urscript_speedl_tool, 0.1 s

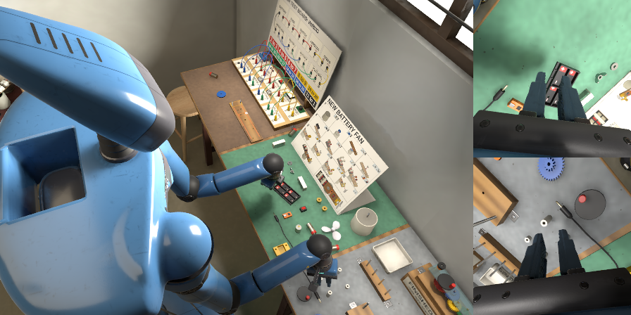R 304 1231 405, 23 96 -14, -94 26 22, 21. L 148 1230 804, 7 96 27, 53 -26 81, 21. Base. Camera 1339, 0 80 61, 100 0 0

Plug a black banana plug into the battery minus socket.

speedl(in_tool([0.000, 0.000, 0.000, 0.00, 0.00, 0.00]), a=5) # right
rq_move(197) # right
speedl(in_tool([0.000, 0.000, 0.000, 0.00, 0.00, 0.00]), a=5) # left
rq_move(197) # left
set_base([-0.003, -0.123, 0.00])
